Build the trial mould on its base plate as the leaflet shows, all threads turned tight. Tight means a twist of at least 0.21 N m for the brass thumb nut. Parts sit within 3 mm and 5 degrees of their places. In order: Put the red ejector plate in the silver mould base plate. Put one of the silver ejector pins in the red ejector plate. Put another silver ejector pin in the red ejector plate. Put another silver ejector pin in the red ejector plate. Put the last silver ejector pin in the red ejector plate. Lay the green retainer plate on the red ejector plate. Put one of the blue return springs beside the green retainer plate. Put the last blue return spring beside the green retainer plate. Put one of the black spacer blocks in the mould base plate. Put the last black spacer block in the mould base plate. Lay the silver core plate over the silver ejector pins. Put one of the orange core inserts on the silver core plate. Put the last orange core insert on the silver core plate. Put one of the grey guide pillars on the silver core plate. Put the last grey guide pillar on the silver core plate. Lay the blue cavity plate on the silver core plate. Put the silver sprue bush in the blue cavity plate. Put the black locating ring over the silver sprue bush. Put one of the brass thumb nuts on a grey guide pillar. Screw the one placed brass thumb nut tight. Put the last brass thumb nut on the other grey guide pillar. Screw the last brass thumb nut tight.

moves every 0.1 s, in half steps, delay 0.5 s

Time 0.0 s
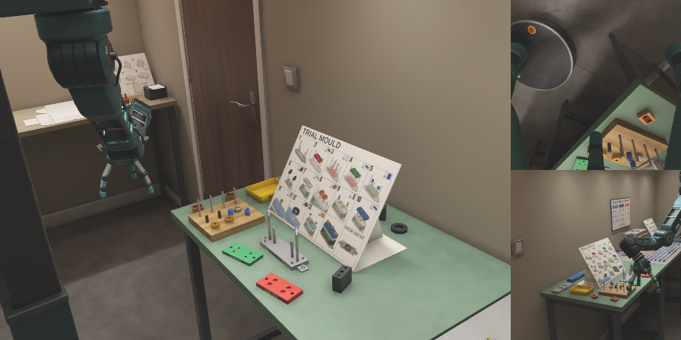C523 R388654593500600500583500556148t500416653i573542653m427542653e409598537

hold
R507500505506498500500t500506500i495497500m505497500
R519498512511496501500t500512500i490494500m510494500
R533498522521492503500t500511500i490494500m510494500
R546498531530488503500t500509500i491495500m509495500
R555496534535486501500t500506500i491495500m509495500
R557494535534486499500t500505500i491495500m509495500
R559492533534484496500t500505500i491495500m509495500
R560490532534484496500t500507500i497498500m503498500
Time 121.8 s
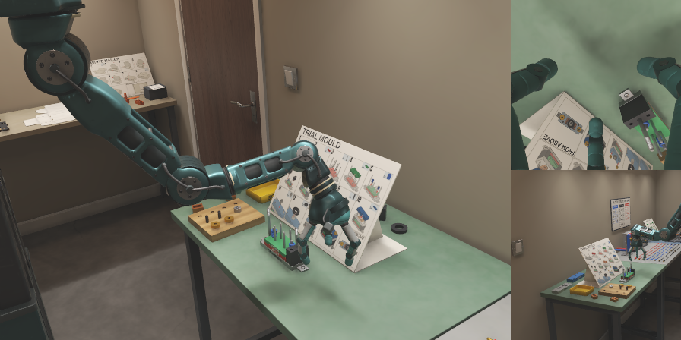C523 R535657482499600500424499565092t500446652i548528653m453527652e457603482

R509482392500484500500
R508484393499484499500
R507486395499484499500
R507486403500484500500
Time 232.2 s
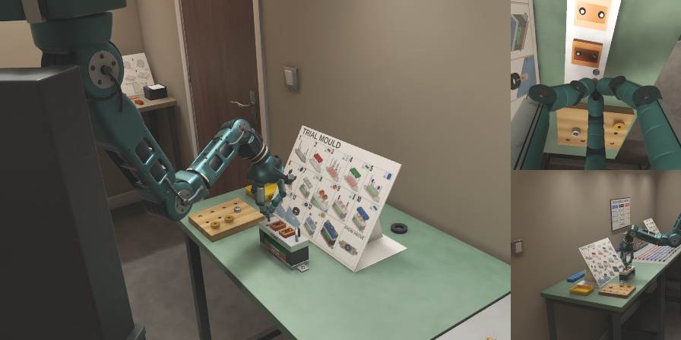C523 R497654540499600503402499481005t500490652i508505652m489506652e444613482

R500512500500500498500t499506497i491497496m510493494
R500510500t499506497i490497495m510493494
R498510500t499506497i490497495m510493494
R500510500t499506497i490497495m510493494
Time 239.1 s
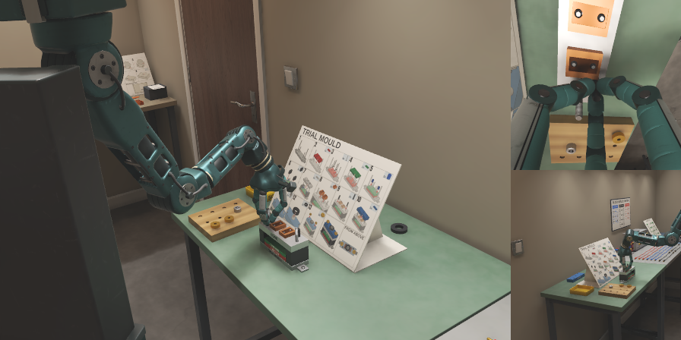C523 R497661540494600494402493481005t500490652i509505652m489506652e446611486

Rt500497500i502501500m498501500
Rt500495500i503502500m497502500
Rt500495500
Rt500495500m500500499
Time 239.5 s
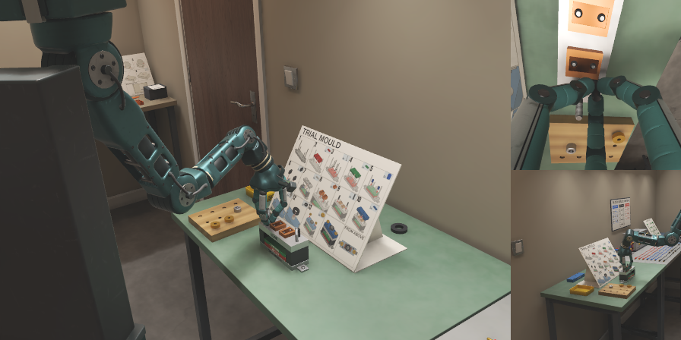C523 R497661540494600494402493481008t500489652i510506653m488507653e446611486

hold
Rm501499500
R502496498t500497501
R502488498t500497502
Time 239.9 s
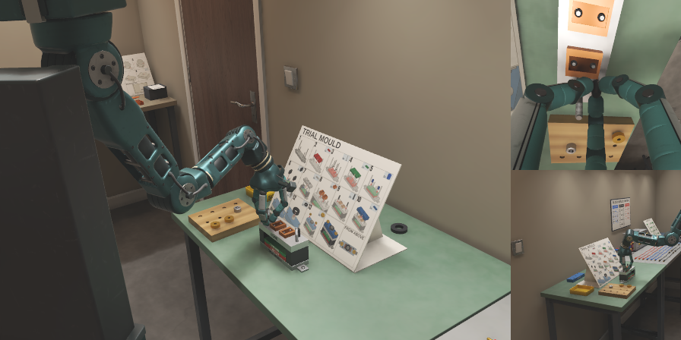C523 R497661540494600494402493481013t500487652i512507653m485508652e446611486

R500482498
R500480500t500500501i501501500
R500486502t500501500
hold
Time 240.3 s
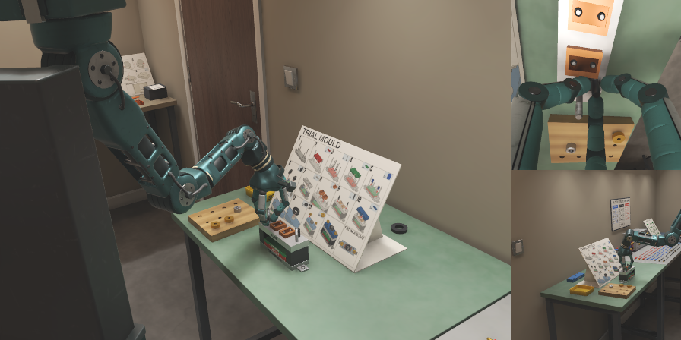C523 R497660540494600493402493481016t500483651i513508653m486508652e446611486

hold
Rm499500500
hold
hold
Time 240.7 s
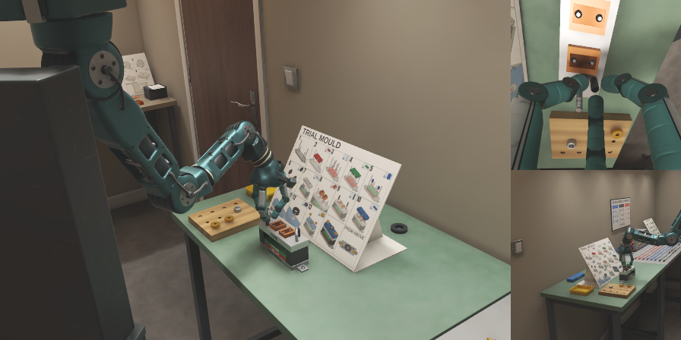C523 R497657540494600494402493481017t500482653i514508653m486508652e447610487

R500498500
R500482500
R500462500
R500438500
R502420502t500498499i502501499m498501500
R504408506t500492499i507504499m493504500
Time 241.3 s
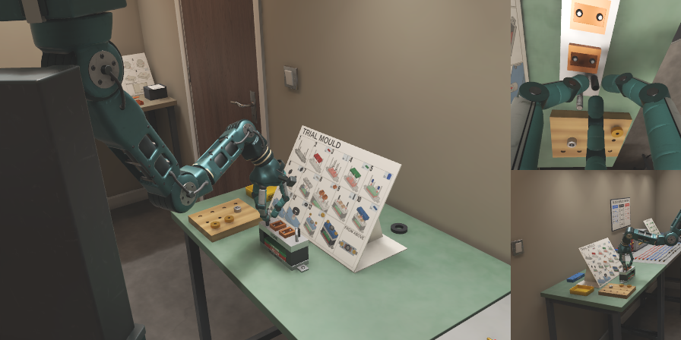C523 R497657540494600494402493481017t500483653i514508653m485508652e447610487

R506402508t500487500i512507500m488507500
R508400510t500484500i515509500m485509500
R510400510t500483500i516509500m484509500
R508402510t500483500i516509500m484509500
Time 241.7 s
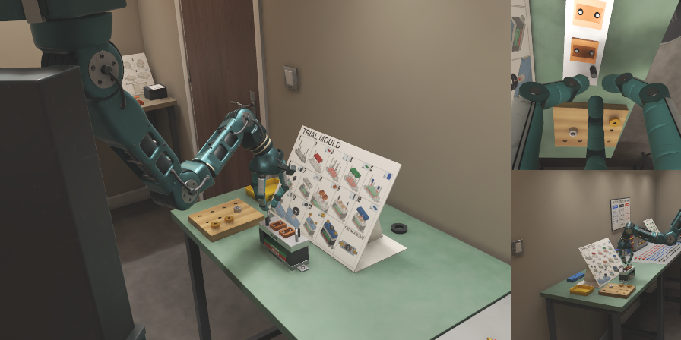C523 R497645540495600494402493481018t500482652i515508653m485509652e448609489

R508408510t500486500i514508500m487508500
R506430508i509505500
R504456504
R502480502
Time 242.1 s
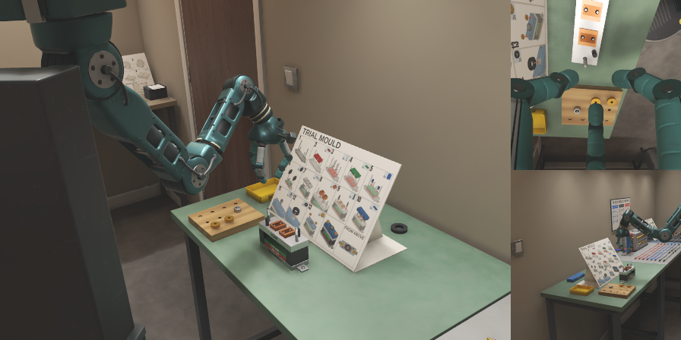C523 R499623542495600494402494481053t500465652i530517652m470517652e454602497

hold
hold
hold
hold
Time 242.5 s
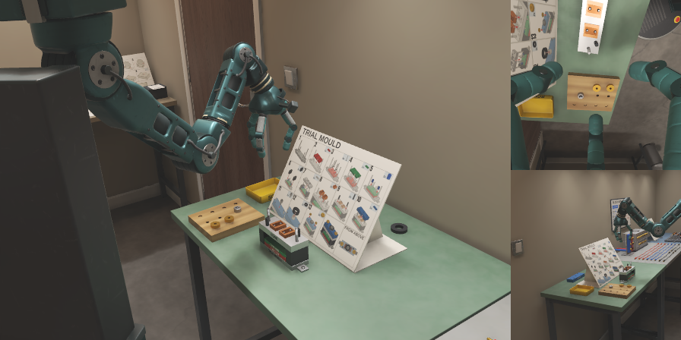C523 R500607544494600494402493481082t500451652i543525652m458525652e459594504

hold
B506500494
B515500484
B526499472
R504504508 B536499461
B546498453
R506504506 B554497444
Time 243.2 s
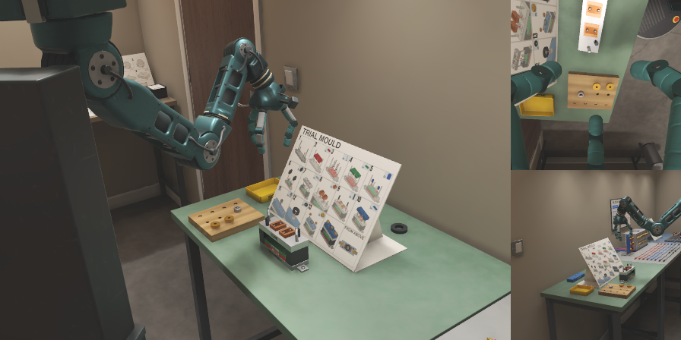C523 R500607544494600494402493481082t500451652i543525652m457525652e460594505

B560497438
B563496435
B566496431
B567495430
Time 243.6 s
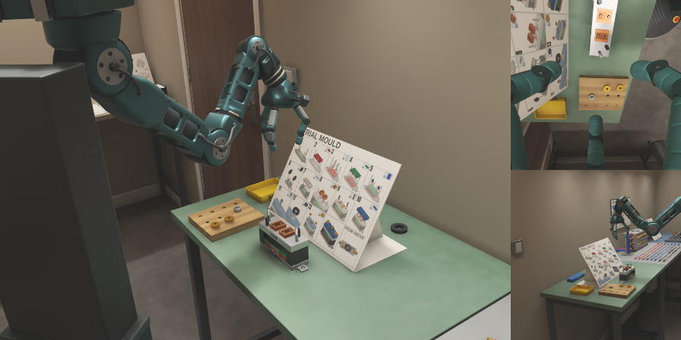C523 R513607547494600494401493490082t500451652i543525652m457525652e471594514

B566496432
B563496436
B558496440
B552497446
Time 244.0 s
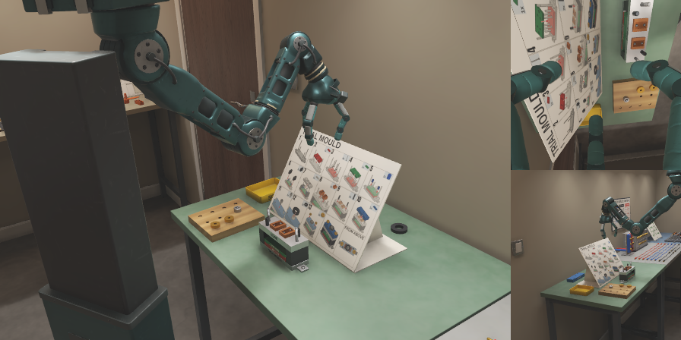C523 R547607552493600496401493512082t500451652i543525652m457525652e496594528

B544498456
B535498465
B525499474
R494496499 B514499486
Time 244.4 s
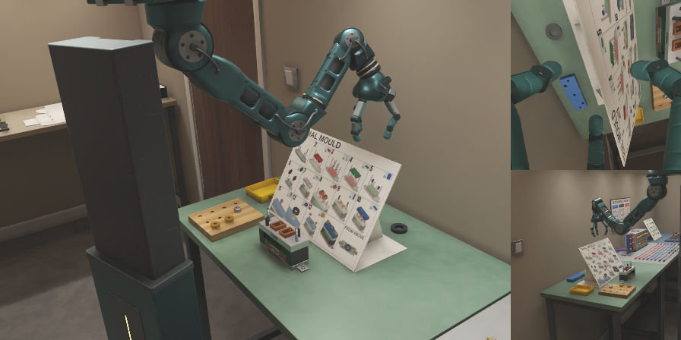C523 R578607550492600497405493532082t500451652i543525652m457525652e523593536

R493496500
hold
hold
hold
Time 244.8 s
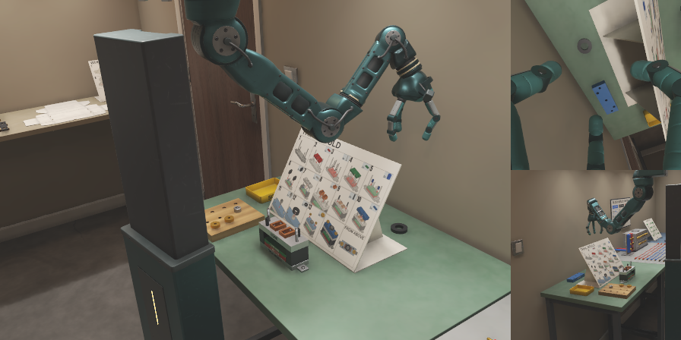C523 R595607546491600498409493542082t500451652i543525652m457525652e539593539

hold
hold
hold
hold
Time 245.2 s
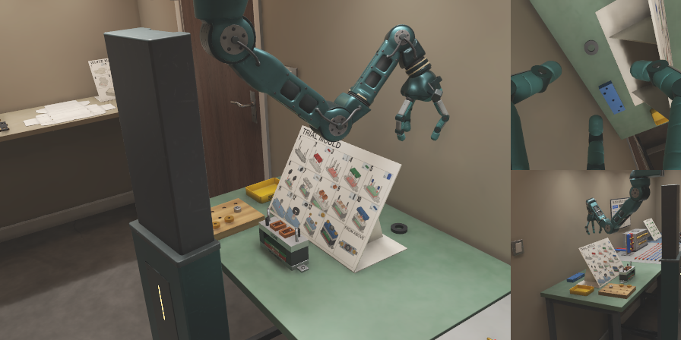C523 R596607546492600498410493543082t500451652i543525652m457525652e540593539

hold
R494520505498502507500 B500500500
R490544513496504515500
R482570523494506522500
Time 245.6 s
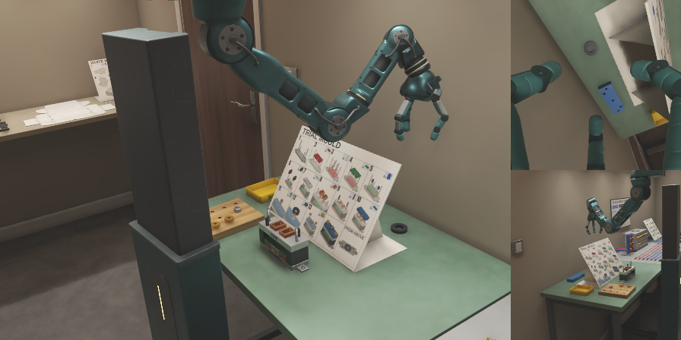C523 R597607546491600498410493543082t500451652i543525652m457525652e540593539

R477584532493510525500
R472588543495514524500
R468582551498516517500
R467576559497520510500
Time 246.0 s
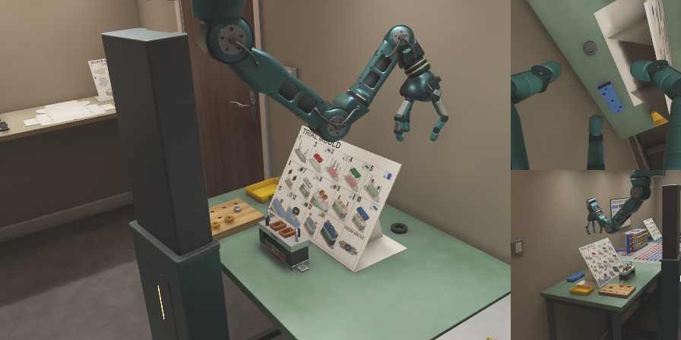C523 R595610547488599497411490544082t500451652i543525652m457525652e539594540

R469570565497522502500
R468568571498522497500
R468566574498524494500
R466564575498526491500
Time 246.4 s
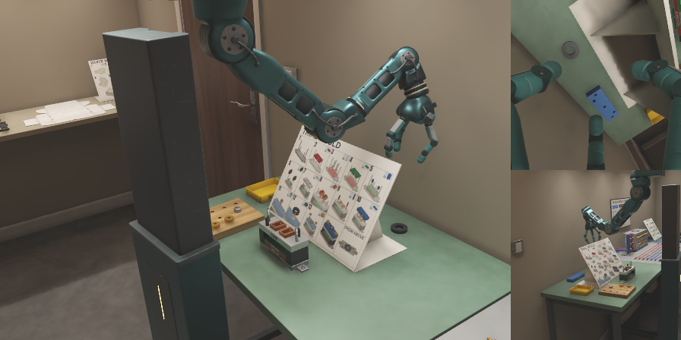C523 R590627555470595495418477552082t500451652i543525652m457525652e536595543

R465562573499526488500
R462560573500526483500
R461558571501526482500
R465556566501524482500
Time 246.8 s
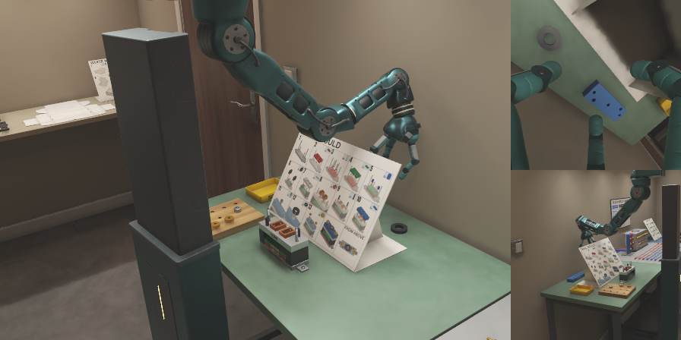C523 R583643569468595498427477565082t500451652i543525652m457525652e531596550

R472552556501522482500
R489548538502514489500
R504544519502506496500
R510532507
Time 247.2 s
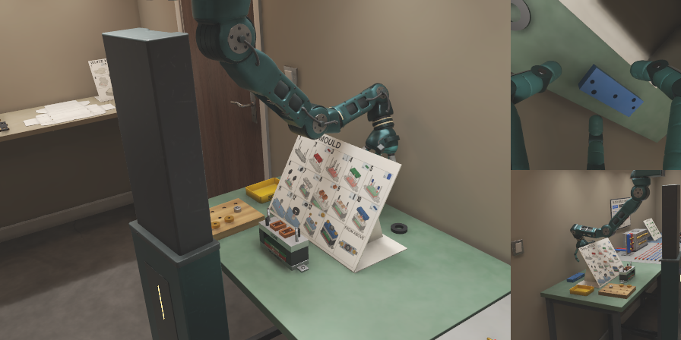C523 R574658588480598503441485579082t500451652i543525652m457525652e525597557

R507520502
R504508502
hold
hold
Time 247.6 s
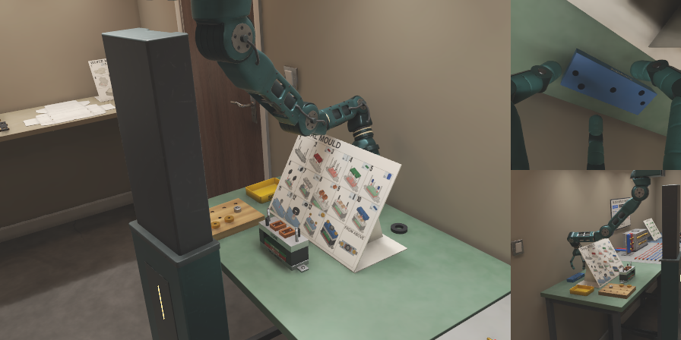C523 R571669596489599505449490585082t500451652i543525652m457525652e524594563

R496488495t500497500i502501500m498501500
R491476492t500493500i505503500m494503500
R488466487i505503500
R485460486
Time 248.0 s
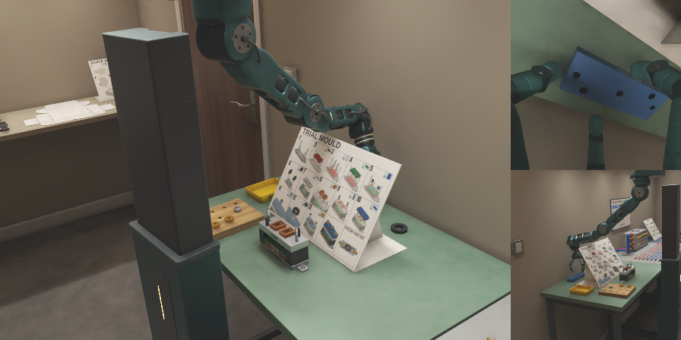C523 R572672597488599505449489585082t500451652i543525652m457525652e526592564

R486466488
R490478493
R495490496
hold
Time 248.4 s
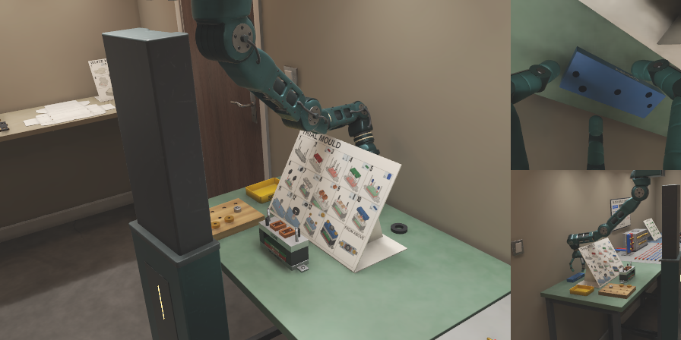C523 R571667595489599505449490585092t500445652i547527652m453527652e522597561

hold
hold
hold
B502500500
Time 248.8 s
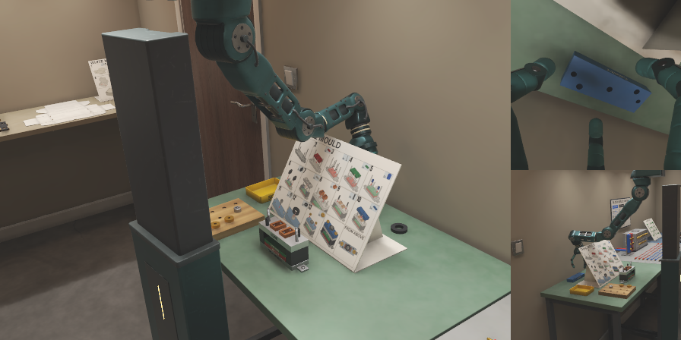C523 R568662594489599506449489585095t500444652i548528652m452528652e520600558

B507500500
B511500500
hold
hold
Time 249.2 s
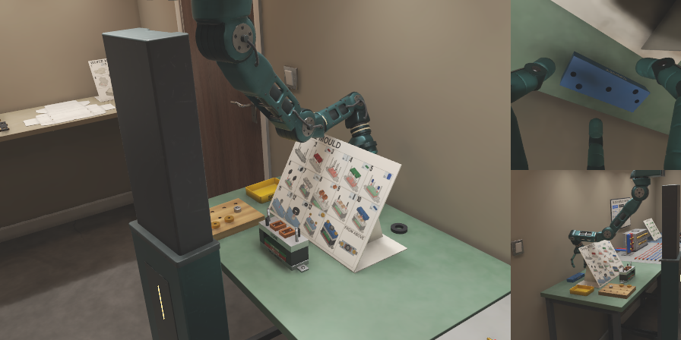C523 R568662594489599505449489585095t500444652i548528652m452528652e520600558

hold
hold
R495496496
hold
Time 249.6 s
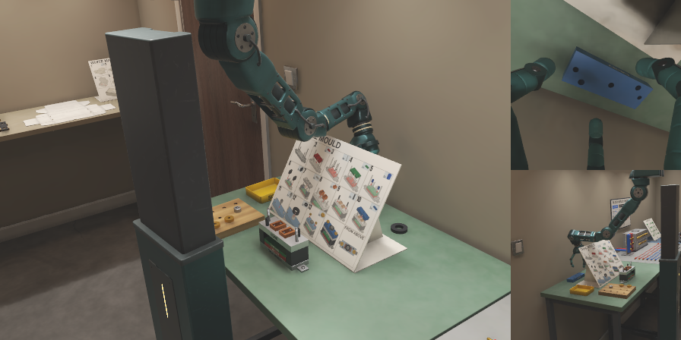C523 R571662596489599505449489585095t500444652i548528652m452528652e522600560

hold
R503514508
R502524509
R501536514
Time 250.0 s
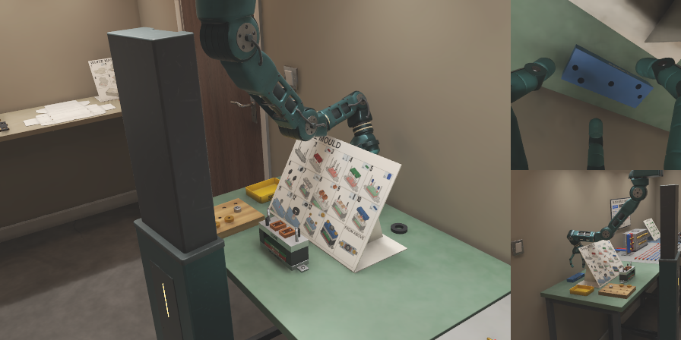C523 R570662595489599506449489585095t500444652i548528652m452528652e522600560

R503542518
R502536516
R503524510
hold
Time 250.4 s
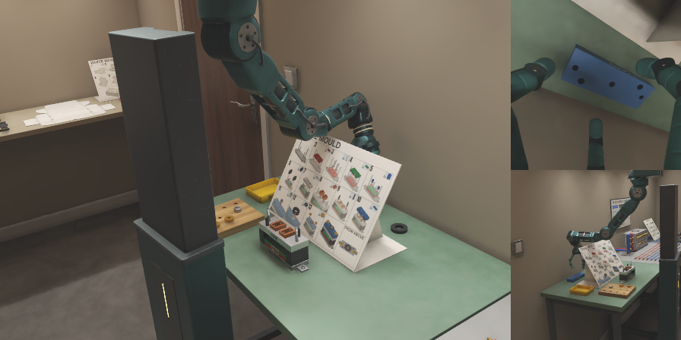C523 R571666597488599505449490585095t500444652i548528652m452528652e522599561

R500502500
hold
hold
R499508498
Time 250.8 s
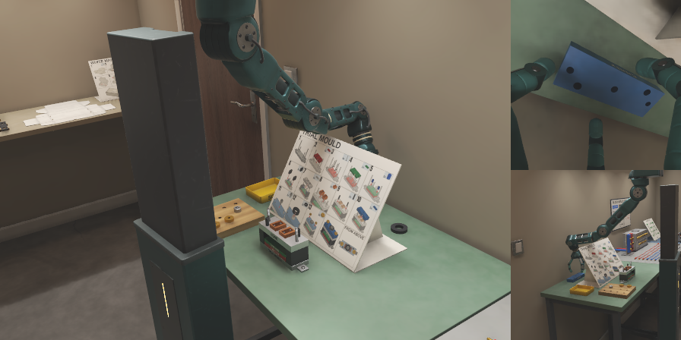C523 R571672600488599505449489585095t500444652i548528652m452528652e525594565

R498516497
R499522498
R499524498
R499522498
